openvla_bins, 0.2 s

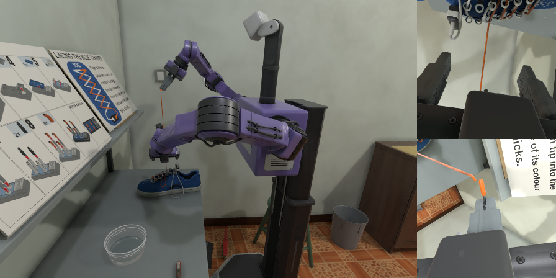R -211 -241 1037, -61 77 19, -79 -59 -15, 2. L -190 77 967, -15 34 93, -98 3 -17, 91. Base. Camera 567, 2 -95 -31

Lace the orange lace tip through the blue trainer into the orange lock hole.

128 99 119 130 127 138 0 128 128 128 127 127 127 255 128 128 128
